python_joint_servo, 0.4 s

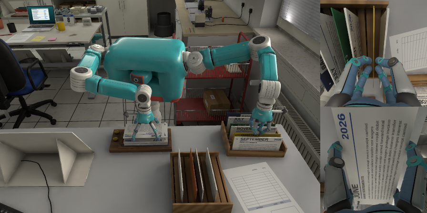R joints 100 14 -83 90 -88 79 130, 377 72 812, 4 1 -100, -83 56 -3, 126, tips 0 -81 118, 82 0 117, 0 81 117, -83 0 116. L joints 56 112 -63 101 -72 76 58, 358 582 875, 1 0 -100, 60 80 0, 15, tips 0 15 123, 14 0 123, 0 -14 123, -14 0 123. Torso joints 322. Base. Camera 1230 325 1583, -80 -17 -57, -19 98 -2
right.servo_j([1.752, 0.244, -1.452, 1.570, -1.533, 1.383, 2.263])
right.gripper.move(0.126)
right.move_thumb(0.000, -0.081, 0.118)
right.move_index(0.082, 0.000, 0.117)
right.move_middle(0.000, 0.081, 0.117)
right.move_ring(-0.083, 0.000, 0.116)
left.servo_j([0.985, 1.951, -1.103, 1.759, -1.252, 1.324, 1.008])
left.gripper.move(0.015)
left.move_thumb(0.000, 0.015, 0.123)
left.move_index(0.014, 0.000, 0.123)
left.move_middle(0.000, -0.014, 0.123)
left.move_ring(-0.014, 0.000, 0.123)
torso.move(0.322)
base.move(0.000, 0.000, 0.000)

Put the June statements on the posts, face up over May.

right.servo_j([1.741, 0.239, -1.463, 1.569, -1.545, 1.373, 2.266])
right.move_thumb(0.000, -0.072, 0.122)
right.move_index(0.070, -0.003, 0.122)
right.move_middle(-0.001, 0.070, 0.122)
right.move_ring(-0.070, -0.003, 0.122)
left.servo_j([0.969, 1.944, -1.114, 1.763, -1.260, 1.297, 1.003])
left.move_ring(-0.015, 0.000, 0.123)
